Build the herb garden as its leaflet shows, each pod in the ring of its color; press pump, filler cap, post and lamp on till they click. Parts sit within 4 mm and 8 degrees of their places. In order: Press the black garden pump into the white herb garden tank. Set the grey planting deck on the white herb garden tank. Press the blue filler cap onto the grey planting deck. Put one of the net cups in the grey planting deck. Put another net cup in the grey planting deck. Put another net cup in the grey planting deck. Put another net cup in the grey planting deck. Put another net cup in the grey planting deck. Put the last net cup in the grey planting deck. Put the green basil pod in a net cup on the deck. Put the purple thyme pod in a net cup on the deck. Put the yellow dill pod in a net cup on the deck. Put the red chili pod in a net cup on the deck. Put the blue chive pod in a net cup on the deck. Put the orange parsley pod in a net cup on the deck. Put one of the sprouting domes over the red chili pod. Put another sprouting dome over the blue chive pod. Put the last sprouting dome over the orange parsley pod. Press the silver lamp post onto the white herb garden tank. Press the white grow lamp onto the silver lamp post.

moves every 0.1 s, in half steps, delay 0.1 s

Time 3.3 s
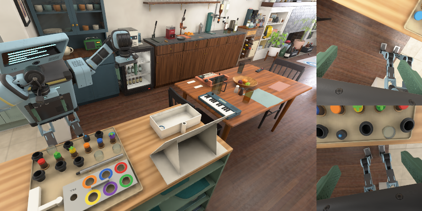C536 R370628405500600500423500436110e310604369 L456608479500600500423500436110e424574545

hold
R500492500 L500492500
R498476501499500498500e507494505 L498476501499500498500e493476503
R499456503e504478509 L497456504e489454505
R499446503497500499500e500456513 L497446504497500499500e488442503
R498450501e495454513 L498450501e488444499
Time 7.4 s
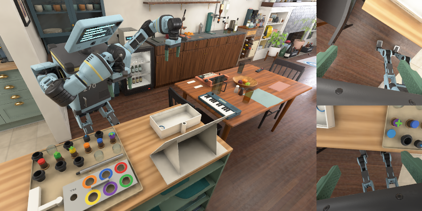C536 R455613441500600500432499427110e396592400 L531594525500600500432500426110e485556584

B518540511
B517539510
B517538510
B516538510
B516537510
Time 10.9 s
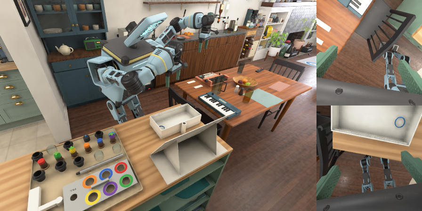C536 R527616473501600502441502419110e471594430 L594594576500600500442500419110e543556630

R482518440504500498500e458514463
R479520437504502498500e450516460
R471520432504502498500e445516460
R468522429504502498500e439514461
R463526427504502498500e433516461
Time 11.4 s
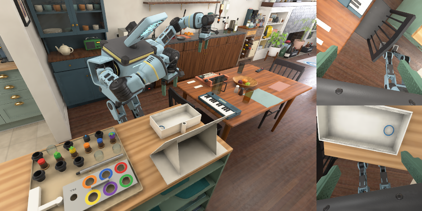C536 R521621456503600506440506420110e459598420 L594594575500600500442500419110e543556630

R457526425503500496500e426518462
R453528425503502496500e424520466
R444530425504502498500e416518469
R438530426e410514475
R431532427501502497500e405514479
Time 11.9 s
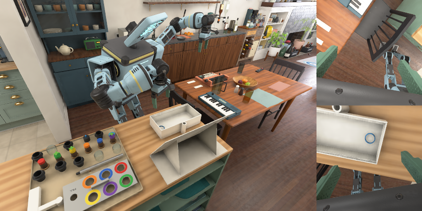C536 R508628435506599509440510421110e439603411 L594594575500600500442500419110e543556630

R427534431e404514484
R421534434502502499500e400512491
R417532438e399510498
R410532443500502500500e398508505
R407532449497502499500e397506512
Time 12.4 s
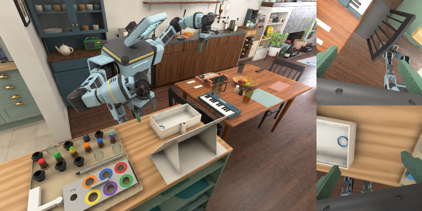C536 R487638417507599510439512422110e412606407 L594594575500600500442500419110e543556630

R405530455e396504519
R401530461498502501500e399500526
R402526467
R401524474498502501500
R402522481498502501500
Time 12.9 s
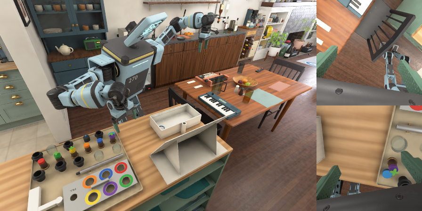C536 R460646406508599508437512423110e384607413 L594594575500600500442500419110e543556630

R403518487497502504500
R403516493
R408514498496502502500
R410512501496502502500
R414510506497500504500
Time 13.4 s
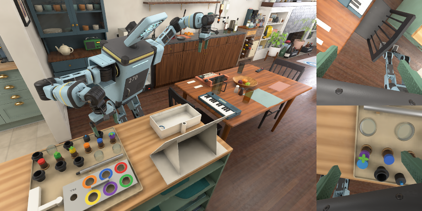C536 R434650404507600505436509424110e361603427 L594594575500600500442500419110e543556630

R420508510497500504500
R425506514497500504500
R430504516497500504500
R434502516
R443500516499502503500
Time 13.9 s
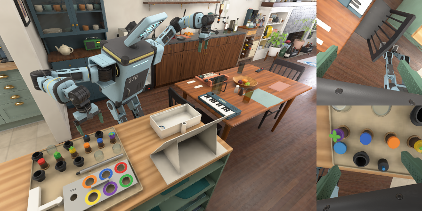C536 R414652407504600503436505423110e346598444 L594594576500600500442500419110e543556630

R448500516497502504500e477480549
R452500516497500504500e481476547
R458498518497500504500e485480543
R466498517499500503500e487484537
R469498513499500503500
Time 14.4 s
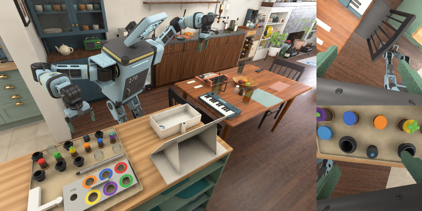C536 R401652412502600501435502424110e339593458 L594594576500600500442500419110e543556630

R475498512
R482498509499500503500
R487498506
R491500504
hold
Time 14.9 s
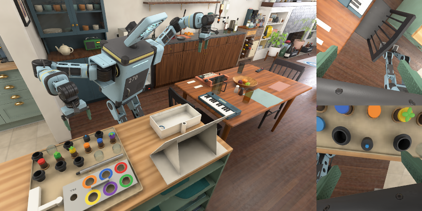C536 R395652414500600500435500424110e337591465 L594594576500600500442500419110e543556630

hold
hold
R503528501500500500460
R505558502500500500460
R508578503500500500460
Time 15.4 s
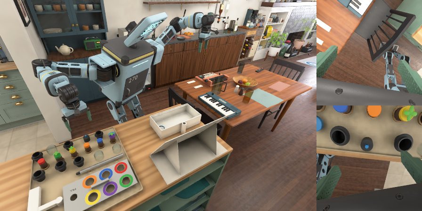C536 R395656415500600500435500424102e337591465 L594594576500600500442500419110e543556630

R507586501500500500460
R505582502500500500470
R503572501e507514477
R500564500e506516480
R500554500e505512482
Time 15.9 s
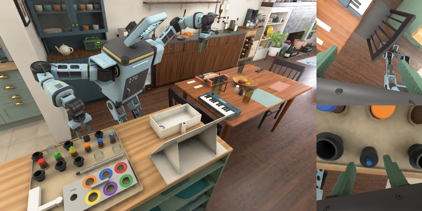C536 R396677415500600500435500424050e339593459 L594594575500600500442500419110e543556630

R500532500
R500510500
hold
hold
R500500500500500500460
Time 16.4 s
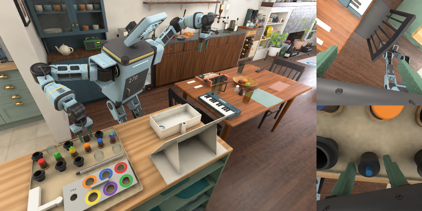C536 R396683415500600500435500424050e340595456 L594594576500600500442500419110e543556630

R500500500500500500460
R500500500500500500460
R500500500500500500464
hold
hold
R500482500
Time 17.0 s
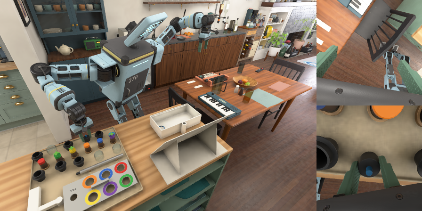C536 R396683415500600500435500424034e340595456 L594594576500600500442500419110e543556630

R502450499
R516428501500496500500
R540422505500490500500e501500497
R568434507500484500500e513510467
R590458508500480500500e530516434
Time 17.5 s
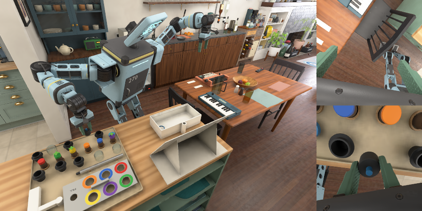C536 R402668416500600500439500421034e339593458 L593594576500600500442500419110e543556630

R602474509500478500500e545522414
R606480509500478500500e556526409
R606484513500478500500e567528408
R605492520502478499500
R605494525501478497500
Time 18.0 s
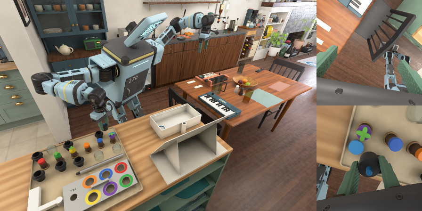C536 R430661419500600500457500410034e352599436 L594594575500600500442500419110e543556630

R602498528500478500500
R602498533500476500500
R602498533500476500500
R602498533499476498500
R604498532499476498500e620526458
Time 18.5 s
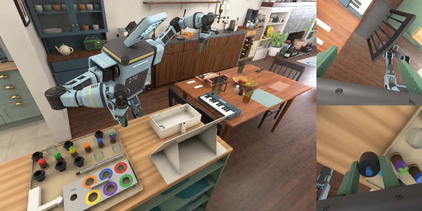C536 R458660427500600500477500403034e379609415 L594594575500600500442500419110e543556630

R604498532500478500500
R602498531500478500500
R601500534502476499500
R602498533502476499500
R602498533499476498500
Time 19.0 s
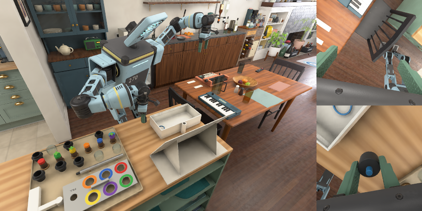C536 R486660436500600501499501400034e411615408 L594594575500600500442500419110e543556630

R602498533499478498500e611502513
R597500531499480498500e597498517
R584506526499480498500
R557506517499486498500
R523504507500494500500
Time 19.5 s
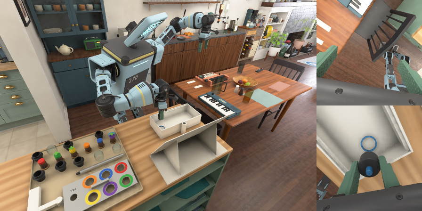C536 R511661444500600500519500402034e440617411 L594594576500600500442500419110e543556630

hold
hold
hold
R495528498
R489554496
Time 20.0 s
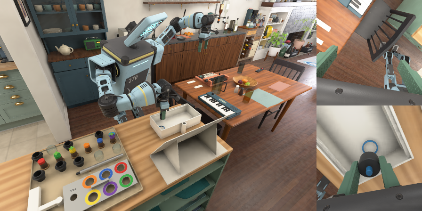C536 R512661444500600500520500402034e443617413 L594594576500600500442500419110e543556630

R489566496
R495560498
R497540499
hold
hold
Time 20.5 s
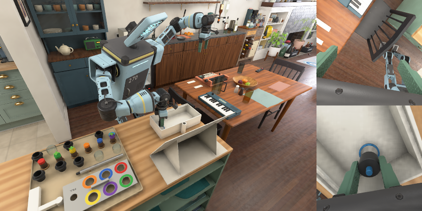C536 R511675444500600500520500402034e440624413 L594594575500600500442500419110e543556630

hold
R502516499
R503534501
R503538501
R500530500
R500524500
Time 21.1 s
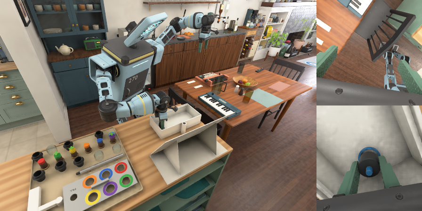C536 R511681444500600500520500402034e440627413 L594594575500600500442500419110e543556630

R500520500
R500516500
hold
hold
hold
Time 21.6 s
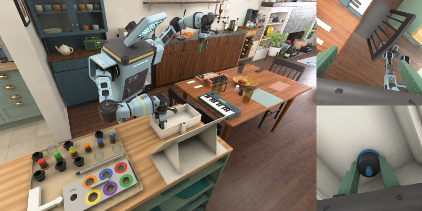C536 R511683444500600500520500402034e440628414 L593594576500600500442500419110e543556630

R500506500
R500498500e499492498
R500496500
hold
hold
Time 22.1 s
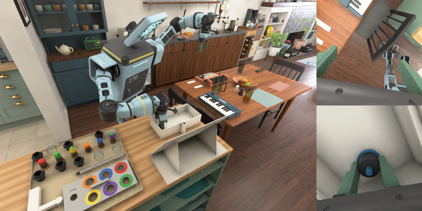C536 R511683444500600500520500402034e440627413 L594594575500600500442500419110e543556630

R500496500500500500514
R500496500500500500513
hold
hold
R500498500
R500478500
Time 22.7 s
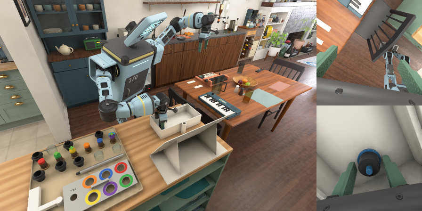C536 R511682444500600500520500402047e440627413 L594594576500600500442500419110e543556630

R500452500
R497428493
R488418484
R469436459500496500500
R453466434500492500500
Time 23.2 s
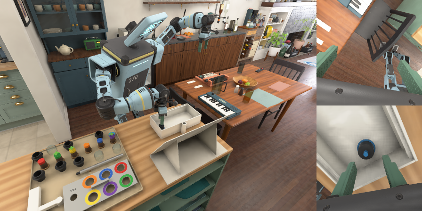C536 R509666441500600500521500402047e439621412 L594594576500600500442500419110e543556630

R442488417500492500500
R439498416500492500500e420484485
R439504416500492500500
R439506416500492500500
R439506416501492502500
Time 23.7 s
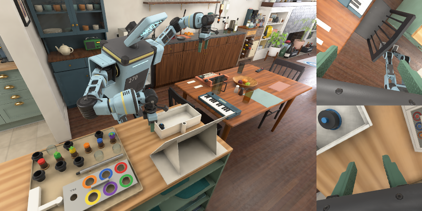C536 R494664419501600500528500404047e419616408 L594594576500600500442500419110e543556630

R439506416501494502500
R439508414500494500500
R439508414498492501500
R439508416498492501500
R439508416500492500500
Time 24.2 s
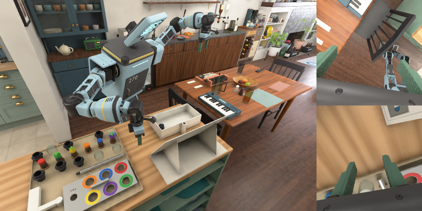C536 R477666396500600500535500406047e402615409 L594594576500600500442500419110e543556630

R439506416500492500500e465486506
R440506418498492501500
R441506415497494499500
R439508416500494500500
R439508416500492500500
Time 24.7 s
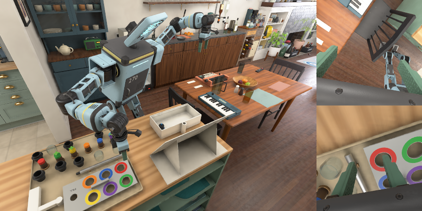C536 R461668372500600500541500409047e393613410 L594594576500600500442500419110e543556630

R440508418498492501500
R442508417498492501500
R442506417498492501500
R448506425498494501500
R457504439498496501500
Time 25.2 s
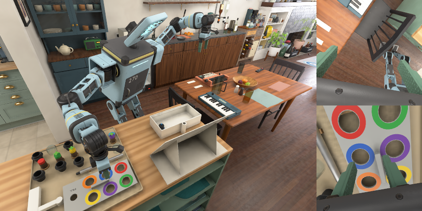C536 R444670350500600501548501412047e395614410 L594594576500600500442500419110e543556630

R477502467500496500500
R492500488
hold
hold
hold
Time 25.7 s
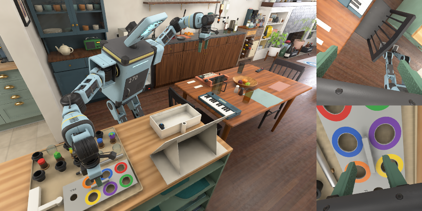C536 R440670344500600501550501413047e399614409 L594594576500600500442500419110e543556630

hold
R500522500500502500488
R503540501
R503548501e504508503
R500542500
R500526500
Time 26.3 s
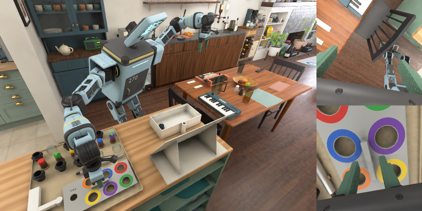C536 R440677344500600501549501413035e400616409 L594594575500600500442500419110e543556630

hold
R500500500
hold
R500500500498500501464
hold
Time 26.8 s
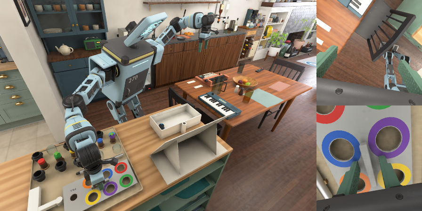C536 R440681344500600500549500413035e400617409 L594594576500600500442500419110e543556630

hold
hold
hold
hold
R500494500
R500466500
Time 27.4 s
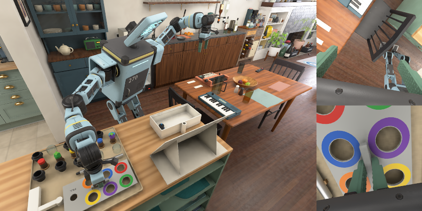C536 R440681344500600500549500413011e400617409 L594594575500600500442500419110e543556630

R501432502
R503410516
R508410536
R517438567
R525474592502500499500
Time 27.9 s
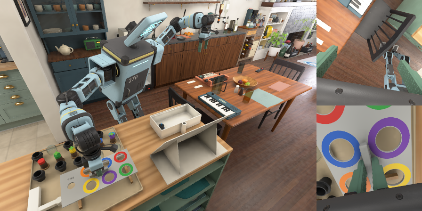C536 R441662349500600499549499413011e395611410 L594594576500600500442500419110e543556630

R526492605
R528498609
R529500610
R530500608
R537500604
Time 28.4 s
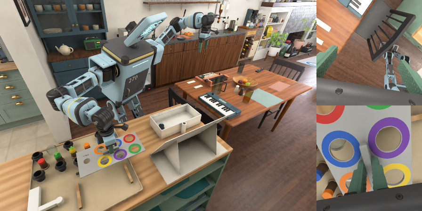C536 R448660377500600499549499413011e381609414 L594594575500600500442500419110e543556630

R543502603
R551502602
R557502599e533504486
R563502594e549504481
R569500589
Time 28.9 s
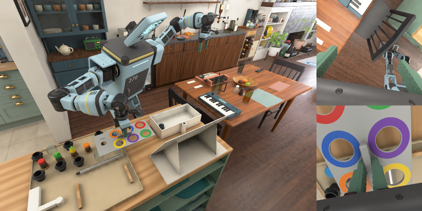C536 R461660405500600500549500413011e383610413 L594594575500600500442500419110e543556630

R575502582
R579500577
R583502575
R585502570
R588502567e605510496
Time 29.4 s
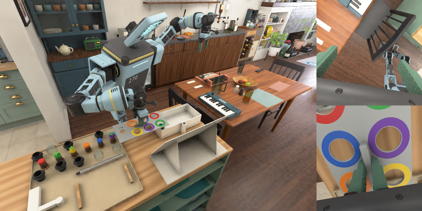C536 R482661426500600500549500413011e405614408 L594594575500600500442500419110e543556630

R589502566e608506503
R590500567e608508512
R588500568e605508520
R588500567e604504527
R587502565e601504534
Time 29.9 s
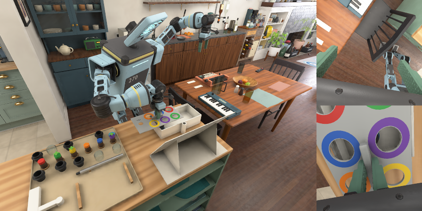C536 R506661444500600500549500413011e435617410 L594594575500600500442500419110e543555630

R587502565e597504540
R587502565e593500546
R577502558
R566498550
R538498528
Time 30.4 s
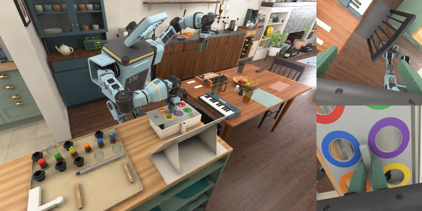C536 R529662461499600500549500413011e461617421 L594594576500600500442500419110e543556630

R511500508
hold
hold
R507502477504498505500
R514504460506498508500
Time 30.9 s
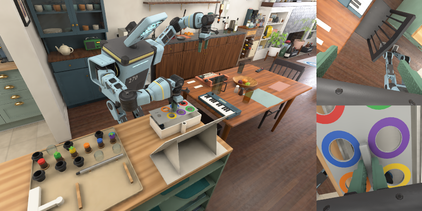C536 R532662463500600500549500413011e465617425 L593594575500600500442500419110e543556630

R511508468506500508500
R506510488503500505500
R502510499
R502510499
R507510497
